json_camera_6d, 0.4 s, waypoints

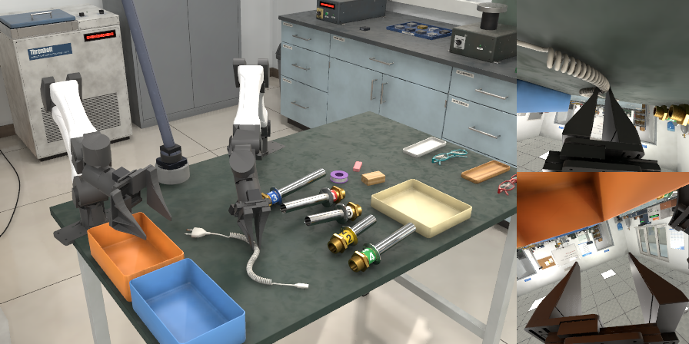R -222 116 1201, 81 45 -39, 58 -45 68, 75. L -7 174 1329, 19 94 -29, 96 -13 23, 13. Camera 772, -1 -89 -45
{"right": {"position": [-0.222, 0.116, 1.201], "rotation": [-0.128, 0.770, 0.625, 0.578, -0.454, 0.678], "gripper": 0.075}, "left": {"position": [-0.007, 0.174, 1.329], "rotation": [-0.180, 0.322, 0.929, 0.965, -0.126, 0.231], "gripper": 0.013}}

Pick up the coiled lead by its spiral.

{"right": {"position": [-0.220, 0.114, 1.204], "rotation": [-0.144, 0.772, 0.620, 0.549, -0.458, 0.699], "gripper": 0.075}, "left": {"position": [-0.009, 0.179, 1.330], "rotation": [-0.170, 0.324, 0.931, 0.971, -0.109, 0.215], "gripper": 0.000}}
